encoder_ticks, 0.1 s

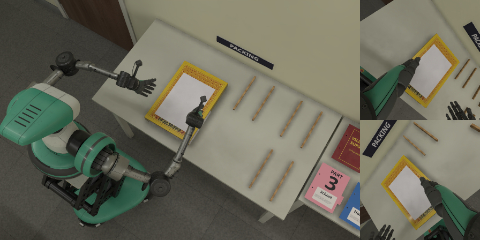R joints 21 60 13 101 83 -94 92, 490 -368 1002, 17 86 -48, 39 -51 -76, 28, tips 56 104 74, 26 141 100, 4 153 102, -17 145 97, -40 123 85. L joints 90 7 -78 93 63 -75 167, 484 -210 1004, 16 -86 -48, -39 -50 77, 31, tips 56 -104 75, 27 -144 97, 4 -155 100, -18 -145 98, -40 -122 85. Torso joints 232. Base. Camera -48 -838 2639, 27 26 -93, 55 -83 -7
2290,2729,2194,3201,2996,973,3091,28,56,104,74,26,141,100,4,153,102,-17,145,97,-40,123,85,3072,2122,1155,3105,2766,1190,3945,31,56,-104,75,27,-144,97,4,-155,100,-18,-145,98,-40,-122,85,232,0,0,2048

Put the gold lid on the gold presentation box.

done
